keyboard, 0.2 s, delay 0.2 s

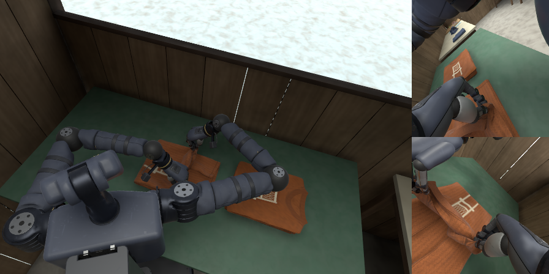R 15 966 659, 0 100 1, -99 0 15, 0, tips 14 44 124, 22 52 126, 2 51 125, -13 47 121, -28 49 110. L -49 967 459, 0 100 0, -94 0 33, 0, tips 16 -37 125, 22 -51 126, 9 -52 125, -12 -47 121, -28 -49 109. Base. Camera 1078, 6 80 60, 100 -7 0

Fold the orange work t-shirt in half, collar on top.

R> d11 f13 s4 L> d11 f13 s3 x1
